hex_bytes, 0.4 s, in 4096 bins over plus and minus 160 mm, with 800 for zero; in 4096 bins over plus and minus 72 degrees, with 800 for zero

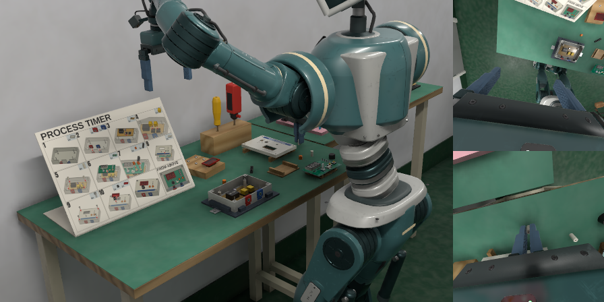R 227 791 1982, 0 100 0, 71 1 -71, 7. L -153 379 1363, 0 100 0, 71 0 71, 110. Base. Camera 818, -2 38 92, 100 4 0

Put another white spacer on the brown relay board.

5728C461E7F6802727FEE800800800800800800000800800800
